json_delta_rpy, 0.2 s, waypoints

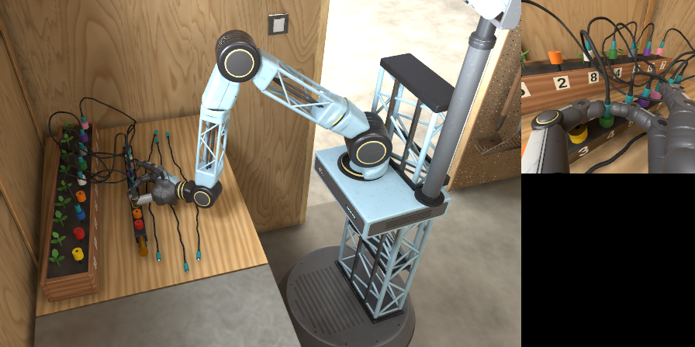R 785 -257 950, 79 -58 -19, -59 -81 0, 5, tips 0 -16 157, 30 93 176, 0 12 160, -30 94 177. Base. Camera 823 1014 2073, -28 -70 -66, -93 36 2

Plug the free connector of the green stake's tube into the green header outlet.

{"arm": {"position": {"x": -0.7, "y": -0.2, "z": 2.0}, "rotation": {"roll": 0.1, "pitch": 0.1, "yaw": 0.0}, "grip": 0.00, "thumb": {"thumb_x": 0.0, "thumb_y": 12.5, "thumb_z": -8.0}, "index": {"index_x": 0.0, "index_y": 0.4, "index_z": 0.6}, "middle": {"middle_x": 0.0, "middle_y": -21.0, "middle_z": -14.0}, "ring": {"ring_x": 0.0, "ring_y": 0.2, "ring_z": 0.2}}}
